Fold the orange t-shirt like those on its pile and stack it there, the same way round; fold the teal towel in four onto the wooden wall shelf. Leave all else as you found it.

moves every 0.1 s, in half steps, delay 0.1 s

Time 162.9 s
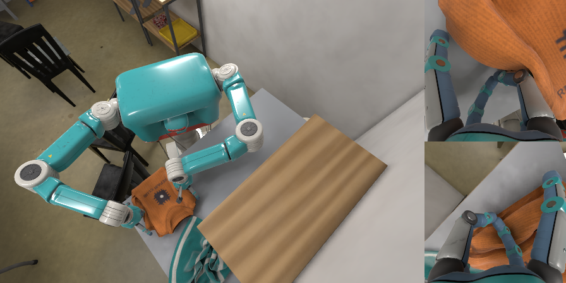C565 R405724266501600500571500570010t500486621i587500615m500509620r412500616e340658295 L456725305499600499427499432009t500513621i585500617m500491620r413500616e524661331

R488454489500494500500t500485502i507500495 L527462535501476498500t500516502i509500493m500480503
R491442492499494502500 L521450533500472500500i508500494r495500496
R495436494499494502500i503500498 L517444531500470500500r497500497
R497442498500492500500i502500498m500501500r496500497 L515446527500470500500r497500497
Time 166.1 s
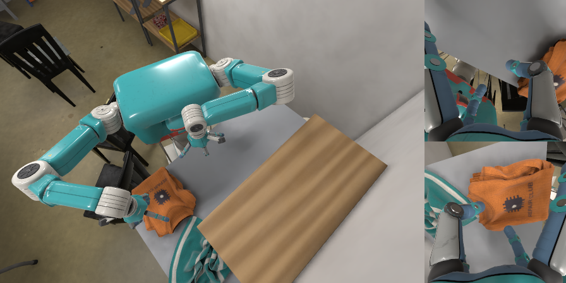C565 R430685269500600500526500596045t500471623i596500608m500529623r407500611e358643288 L477688333500600500549500413045t500529623i596500609m500471623r410500614e543631358

L502498501 B500507568
B500510562
B500512552
B499514538
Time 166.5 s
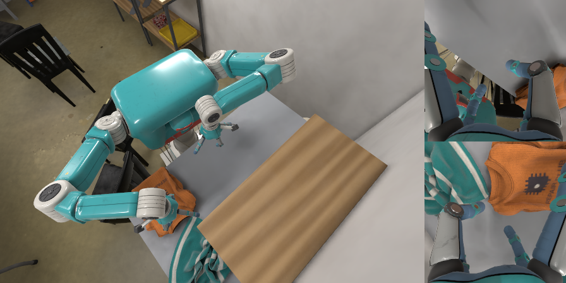C565 R457685269500600500505500600045t500471623i596500608m500529623r407500611e385643270 L489688342500600500567500426045t500529623i596500609m500471623r410500614e548631383

B498516522
R494496501
hold
hold
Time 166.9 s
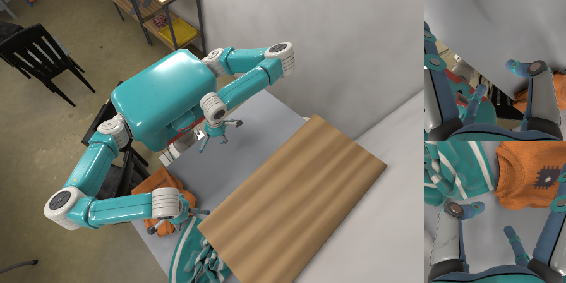C565 R461685269500600500502500600045t500471623i596500608m500529623r407500611e389643268 L491688343500600500570500428045t500529623i596500609m500471623r410500614e548631387

hold
hold
hold
hold
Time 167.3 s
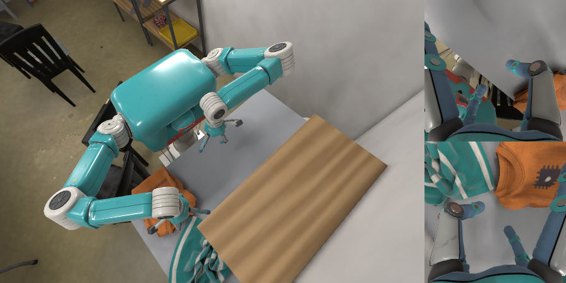C565 R461685269500600500501500600045t500471623i596500608m500529623r407500611e389643268 L491688343500600500570500429045t500529623i596500609m500471623r410500614e548631387

hold
hold
R496498499500506500500t500505500m500495500 L503498507 B500500500
R492498497500512500500 L508498513
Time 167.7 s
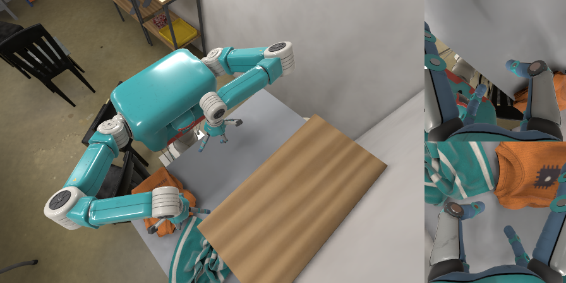C565 R461685269500600500503500600043t500472623i596500608m500528623r407500611e389643268 L491688344500600500570500429045t500529623i596500609m500471623r410500614e548631388

R489498495500520500500t500505500m500495500 L513498516
R486498493500526500500t500505500m500495500 L516498523500502500500
R484500492500530500500t500505500m500495500 L519498525
R487502491500530500500t500505500m500495500 L521500526
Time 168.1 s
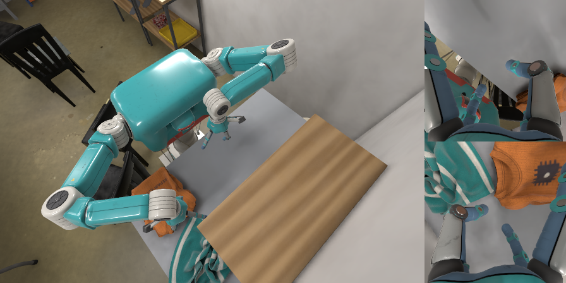C565 R459685267500600500517500598032t500478623i596500608m500523623r407500611e388643268 L494688347500600500570500428045t500529623i596500609m500471623r410500614e551632391

R487502491498532499500t500505500m500495500 L524500526
R486502488498532499500t500505500m500495500 L522500527500502500500
R488504489500532500500t500505500m500495500 L522500527
R488506489500532500500t500505500m500494500 L524502526
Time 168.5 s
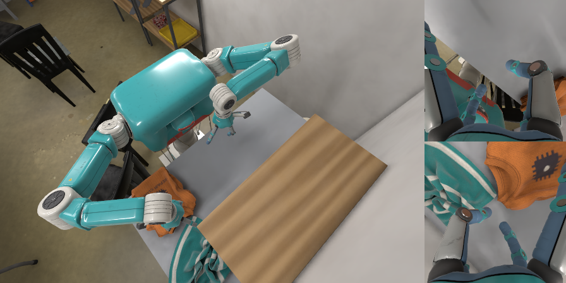C565 R456687265500600500543500590018t500485623i596500608m500517623r407500611e384643268 L500688353500600500569500428045t500529623i596500609m500471623r410500614e556633399

R489506488500532500500t500505500m500494500 L526502525
R489506488500532500500t500505500m500494500e489496502 L526502525500502500500
R489508488500532500500t500505500m500494500 L526502525
R491508489500532500500t500505500m500494500 L526502525
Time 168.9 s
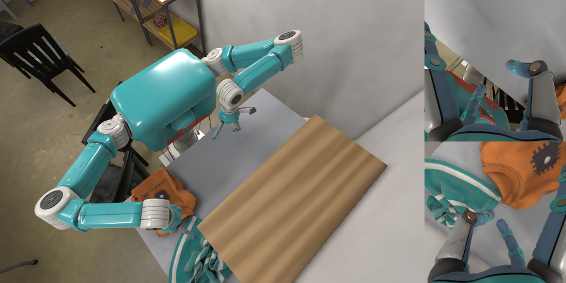C565 R454689262500600500563500578006t500491623i596500608m500510624r407500611e382643268 L506689358500600500568500427045t500529623i596500609m500471623r410500614e560635406

R491510489500532500500t500505500m500494499 L525502524
R492508487498532499500t500503498m500494497 L525502524
R492510487498530499500t500512492i499500501m500481488r499500499 L526504525501502498500
R492510487500532500500t500522484i497500503m500469474r501500501 L528504526
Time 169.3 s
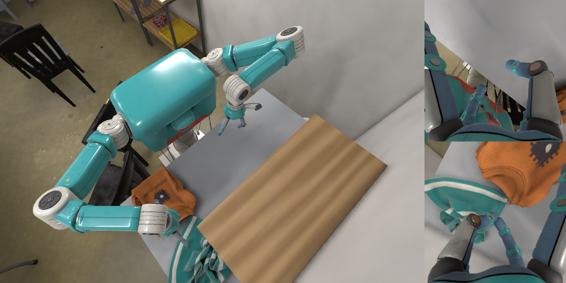C565 R452692259500600500579500561000t500496622i596500608m500505622r407500611e380644268 L511690363500600500568500427045t500529623i596500609m500471623r410500614e563637414

R492512487500532500500t500516489i495500504m500476482r507500505 L528504524
R492512487500532500500t500509495i495500504m500486491r508500506 L528502524
R493514486500532500500t500501499i495500504m500497498r506500504 L531504526
R497514483500532500500t500500499i495500504m500497498r504500503 L532506527
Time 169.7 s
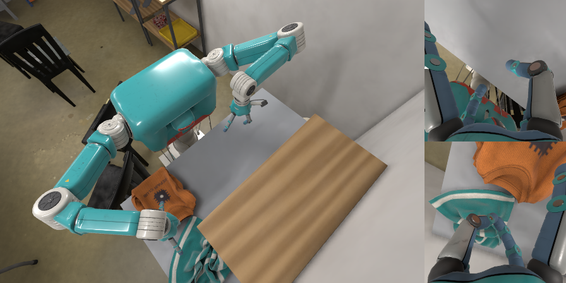C565 R451694256500600500590500543000t500496622i591500612m500504622r413500616e379645268 L517691368500600500568500426045t500529623i596500609m500471623r410500614e565638420

R501518481500532500500i494500504m500497498r500500499 L535508526
R505522479500530500500i494500504m500497498e508502498 L538508526
R506524477499530502500i497500502r496500497 L538510526
R509524477497532501500 L538510526
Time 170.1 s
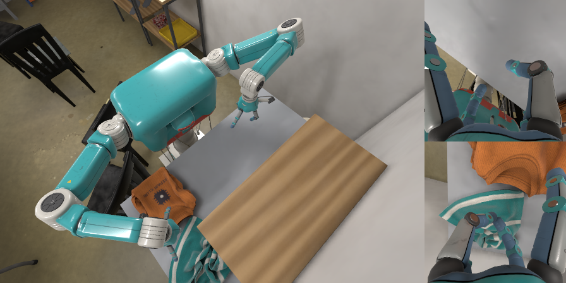C565 R451699252500600501598500521000t500494622i585500617m500505622r416500618e380646267 L525694373500600500568500426045t500529623i596500609m500471623r410500614e567641430

R509530477498532499500i501500499 L539510524
R509532477500532500500r495500497 L538512523
R510534478500532500500 L535512524
R511534481498532499500 L531512521
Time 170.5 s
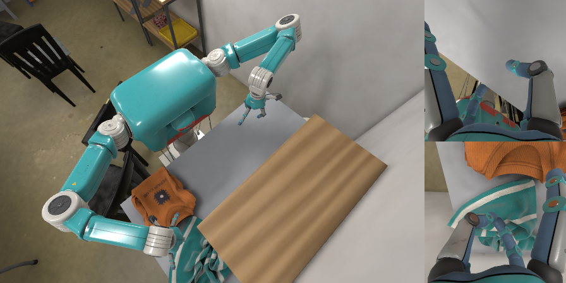C565 R453706246500600500600500497000t500494622i585500617m500505622r411500615e383649266 L533697378500600500568500426045t500529623i596500609m500471623r410500614e567644441

R510538482498532499500i501500500r500500499 L526510518
R507540486500530500500r501500501 L522512517
R508544488500526500500r503500502 L519510515
R506546492500522500500 L513510513
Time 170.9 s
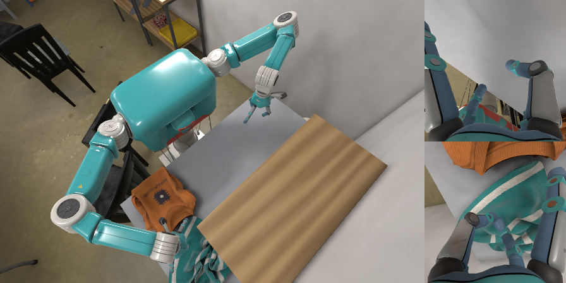C565 R455716242500600500596501472000t500494622i587500616m500505622r411500615e387654264 L540700382500600500568500426045t500529623i596500609m500471623r410500614e566647449

R506548495498518499500r501500500e512516496 L509508511
R505550496498514499500r501500500 L508508510e495498514
R504542498500510500500 L505506506
R501532498500506500500 L501502503
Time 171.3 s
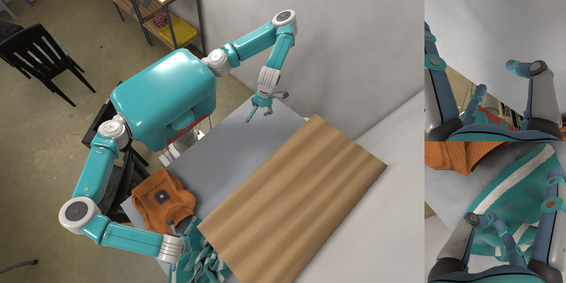C565 R457727241500600500592500461000t500494622i586500616m500505622r414500616e389658264 L542702383500600500568500426045t500529623i596500609m500471623r410500614e566647452

R500516500 L499500502
hold
R499496502
hold
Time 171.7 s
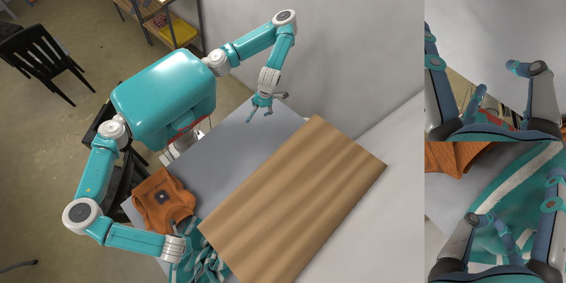C565 R457730241500600500592500460000t500494622i586500616m500505622r414500616e390659263 L542703384500600500568500426045t500529623i596500609m500471623r410500614e566647452

hold
R499498502
R499500502
R499502502
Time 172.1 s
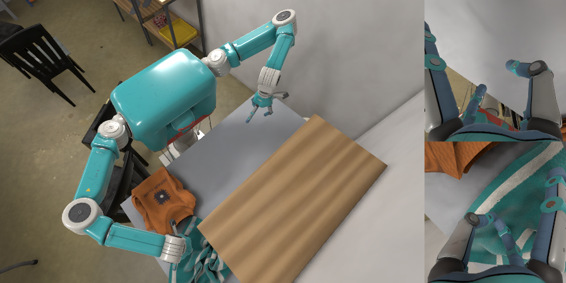C565 R457730241500600500592500460000t500494622i586500616m500505622r414500616e390659263 L542702384500600500568500426045t500529623i596500609m500471623r410500614e566647452

R500502500m500496498
R500502500
hold
R499500502
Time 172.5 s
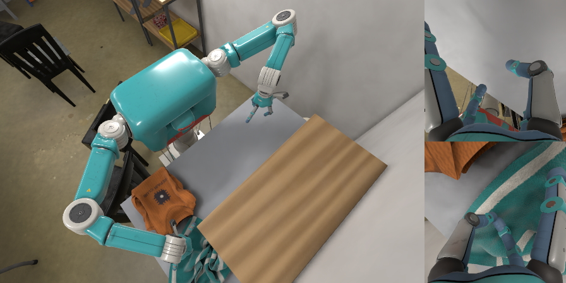C565 R457731241500600500592500460000t500494622i586500616m500505622r414500616e390659263 L542702383500600500568500426045t500529623i596500609m500471623r410500614e566647452

R499500502t500503499
R499502502
R499502502
R499502502
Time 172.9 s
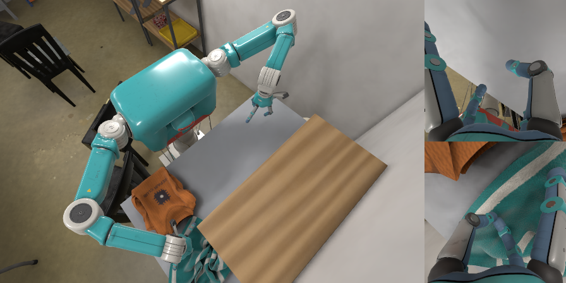C565 R457732241500600500592500460000t500495622i586500616m500505622r414500616e390660263 L542702383500600500568500426045t500529623i596500609m500471623r410500614e566647452

R499502502
hold
R499500502t500507496i501500499m500489494r499500500
R499502502t500518487i500500499m500475480r500500501
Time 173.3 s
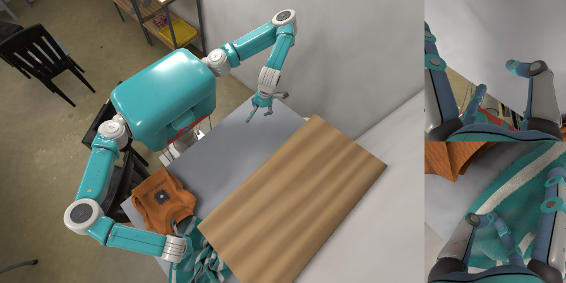C565 R457732241500600500592500460000t500495622i586500616m500505622r414500616e390660263 L542702383500600500568500426045t500529623i596500609m500471623r410500614e566647452

Rt500526478i498500501m500465465r503500502
R498502499t500526477i494500503m500465463r505500503
Rm500465464
R499500502t500526478i495500503r505500503
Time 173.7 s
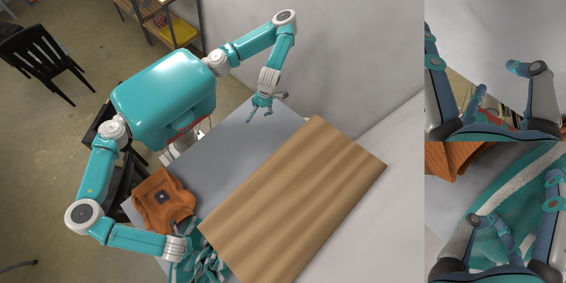C565 R457733241500600500592500460000t500497621i582500618m500503621r417500618e390661263 L542702383500600500568500426045t500529623i596500609m500471623r410500614e566647452

Ri496500502r505500503
Ri496500502
Ri496500502r503500501
hold
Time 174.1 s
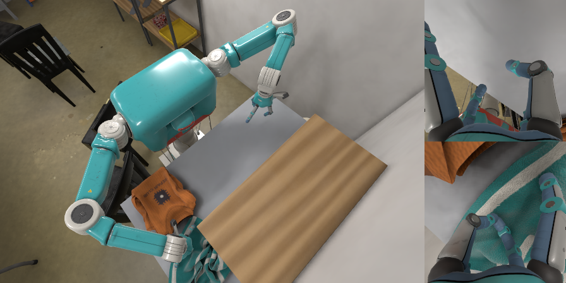C565 R457734241500600500592500460000t500497621i578500620m500504621r421500621e390661263 L542702383500600500568500426045t500529623i596500609m500471623r410500614e566647452

Rr502500501
R507498507500502500500i499500501r502500501
R515500513
R525500520
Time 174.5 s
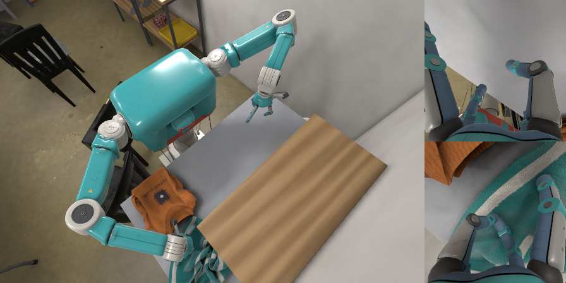C565 R458734242500600500591500460000t500497621i576500622m500504621r424500622e391661263 L541702383500600500568500426045t500529623i596500609m500471623r410500614e566647452

R531500526500502500500
R537500530
R538502533500502500500
R538502533498502499500
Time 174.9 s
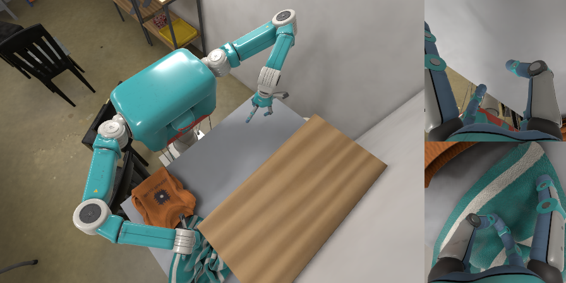C565 R466735248500600500591500458000t500497621i576500622m500503621r424500622e398662263 L542702383500600500568500426045t500529623i596500609m500471623r410500614e566647452

R540502534498502499500
R539502536500504500500
R539500536
R539500536500504500500
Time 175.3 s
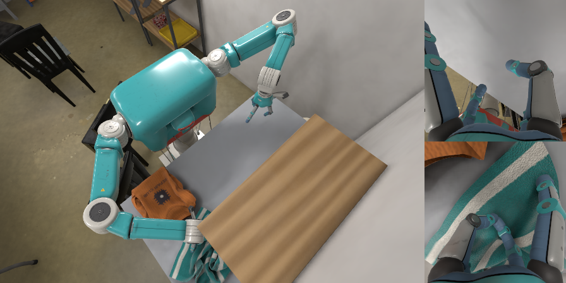C565 R473735254500600500590500456000t500497621i576500622m500503621r424500622e403663264 L541702384500600500568500426045t500529623i596500609m500471623r410500614e566647452

R541502535
R541502535500504500500
R541500535500504500500
R541500535500504500500
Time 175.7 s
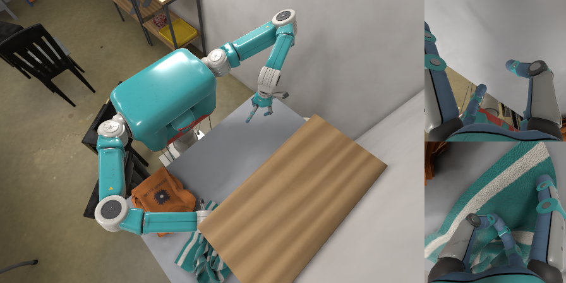C565 R483735262500600500589500454000t500497621i576500622m500503621r424500622e413664266 L541702383500600500568500426045t500529623i596500609m500471623r410500614e566647452

R541502535498504499500
R539502536498506499500
R537500538
R537500538500504500500
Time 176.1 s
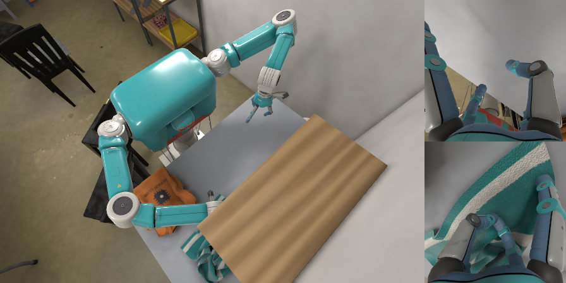C565 R491735269500600500587500451000t500497621i576500622m500503621r424500622e419664268 L541702384500600500568500426045t500529623i596500609m500471623r410500614e566647452

R536502539500504500500
R532502541500504500500
R528500544500504500500
R525500546500506500500
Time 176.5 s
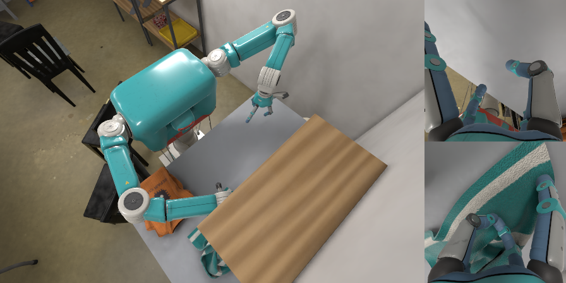C565 R498735277500600500586500448000t500497621i576500622m500503621r424500622e427665272 L541702383500600500568500426045t500529623i596500609m500471623r410500614e566647452

R523502547500508500500
R522502549500508500500
R522500549500508500500
R524502550499508502500
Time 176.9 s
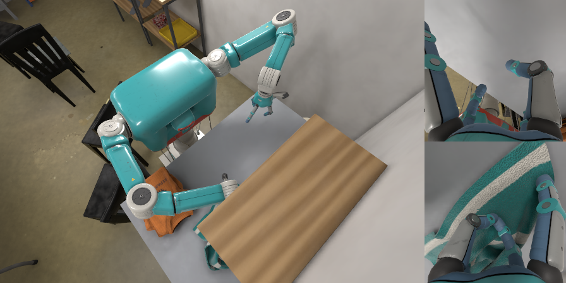C565 R504735288500600500582500443000t500497621i576500622m500504621r424500622e434666276 L541702383500600500568500426045t500529623i596500609m500471623r410500614e566647452

R523502552499508502500
R523500552500508500500
R522502549500508500500
R522502549500508500500
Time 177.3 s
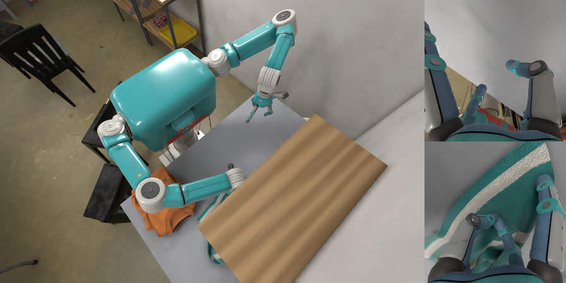C565 R509735298500600500579500438000t500497621i576500622m500503621r424500622e440666281 L541702383500600500568500426045t500529623i596500609m500471623r410500614e566647452

R522500549500508500500
R521500548500508500500
R520502545498508499500
R515502546498506499500
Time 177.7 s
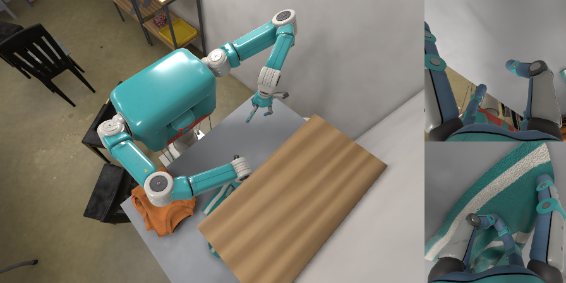C565 R514735307500600500575500434000t500497621i576500622m500504621r424500622e445667285 L541702383500600500568500426045t500529623i596500609m500471623r410500614e566647452

R509500547499506502500
R501500549499506502500
R495502550500506500500
R487502554500506500500
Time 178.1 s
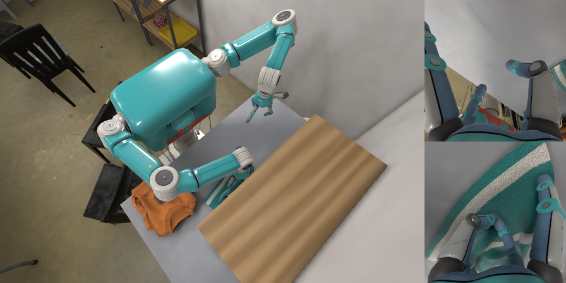C565 R515735316500600500572500430000t500497621i576500622m500504621r424500622e449667290 L542702383500600500568500426045t500529623i596500609m500471623r410500614e566647452

R482500555500506500500
R478502553500506500500
R477502547500506500500
R480500540499504502500
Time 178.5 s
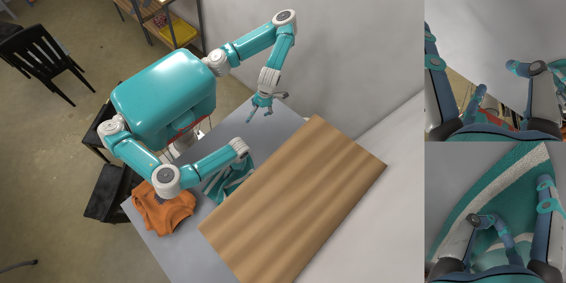C565 R512735327501600500568499427000t500497621i576500622m500504621r424500622e450666291 L541702383500600500568500426045t500529623i596500609m500471623r410500614e566647452

R485500529
R492502516
R496502507
R496502502500500500500
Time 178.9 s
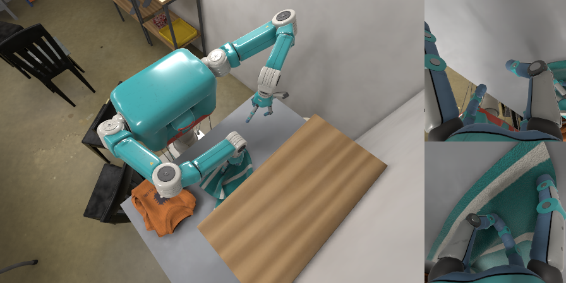C565 R510735332500600500567499426000t500497621i576500622m500504621r424500622e451666293 L541702383500600500568500426045t500529623i596500609m500471623r410500614e566647452

hold
hold
R497486501t500525479m500465465 L497500498t500497500m500502500r494500494
R496468499501500503500t500515487i505500498m500475478r495500497 L495504494t500496499m500507498r494500495
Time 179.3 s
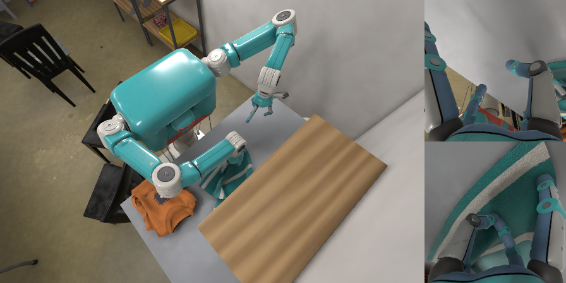C565 R510734332501600500567500426000t500497621i576500622m500504622r424500622e451665292 L541703383500600500568500426044t500529623i596500609m500471623r410500614e566647451

R494450498t500494498i512500493m500500495r488500494 L491506489t500498500m500502500r494500495
R492442497t500481501i517500489m500520501r485500491 L487506484t500495499i499500501m500508498r496500497
R489446495t500481502i515500489m500524503r487500491 L486508481t500501501i500500499m500499501r497500497
R484456492t500484503i509500493m500520504 L486510478t500501501m500498501
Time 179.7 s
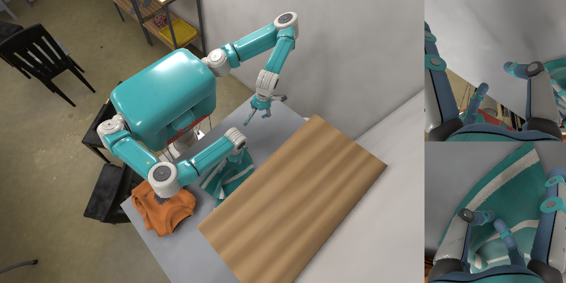C565 R508723332500600500567500426022t500481622i592500612m500516622r411500615e449660291 L539705380500600500568500426034t500525622i596500609m500477622r405500609e567648447

R477464487t500492501i504500496r495500496 L484510477r499500499
R474468482 L482508476i502500498
R467472478i502500498e468476473 L482508473i502500498
R459476472i502500498r497500497 L482508473i502500498
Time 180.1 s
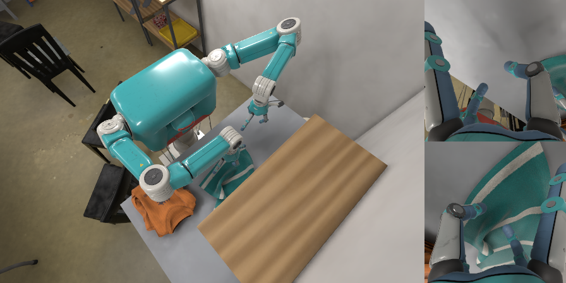C565 R504717329500600500567500426039t500474623i593500611m500526623r408500612e446657288 L536707375500600500568500426039t500526623i593500611m500474623r404500608e569648441

R450480466i502500498r497500497 L482508473
R445480463r497500497 L482508473i502500498
R440484457i502500498r498500498 L481508470i502500498
R433486452i502500498 L481506470i504500496
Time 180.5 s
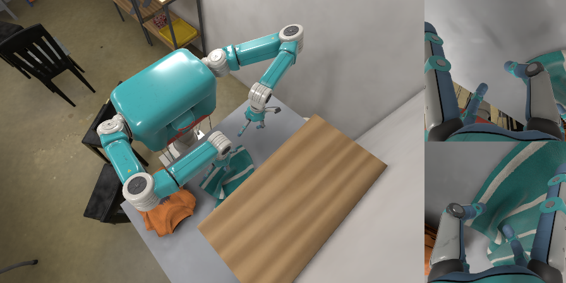C565 R493713321500600500567500426039t500474623i592500612m500526623r407500612e436653280 L533709369500600500568500426039t500526623i592500612m500474623r404500608e570650432

R432490451i502500498 L481506470e500496464
R435492453i502500498r498500498 L485506473e498496464
R445494463i502500498r498500498 L487502477e499500470
R459494472 L490502483
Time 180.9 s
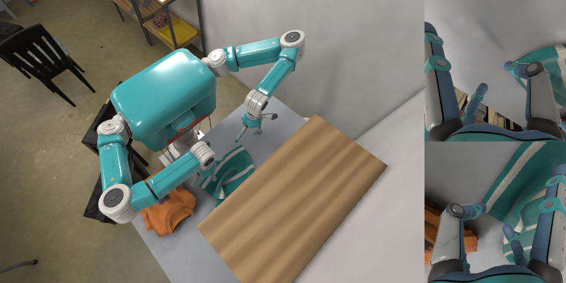C565 R478712310500600500567500426039t500474623i590500613m500526623r409500613e418652270 L529711362500600500568500426039t500526623i592500612m500474623r404500608e570650422

R477496484
Ri504500497
Rr496500497
Ri504500496
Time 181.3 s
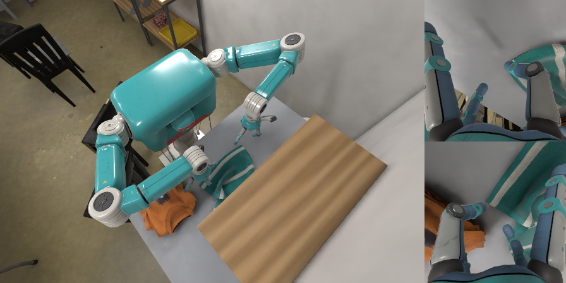C565 R475712308500600500567500426039t500474623i592500612m500526623r410500614e414652269 L528711361500600500568500426039t500526623i592500612m500474623r404500608e570650420

Ri503500497 L497498498
Ri503500497r497500497 L490504490
Ri504500496r497500497 L483512479
Rr497500497 L477524470
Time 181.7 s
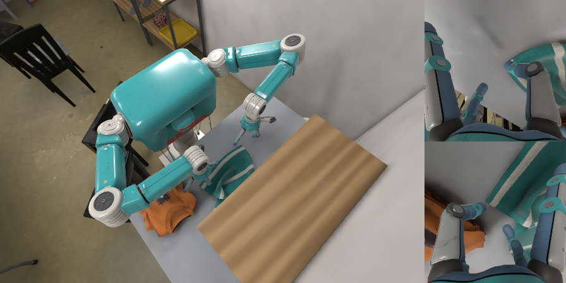C565 R475712308500600500567500426039t500474623i592500612m500526623r407500611e414652269 L527712360500600500567500426039t500526623i592500612m500474623r404500608e570650419

L473534465
R499498502 L472542466499500502500
L475548469
L483550479
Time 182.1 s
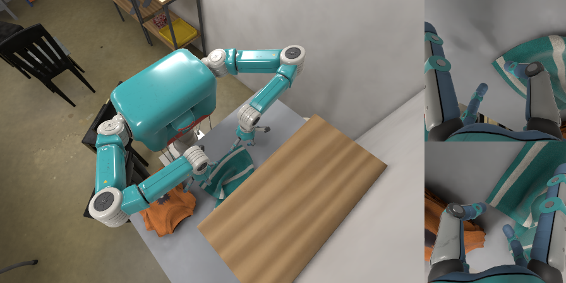C565 R475712308500600500567500426039t500474623i592500612m500526623r407500611e414652269 L521722352499600500567500426039t500526623i592500612m500474623r404500608e568656406

L490550486
L495542494498500499500
L497532498
L499516502
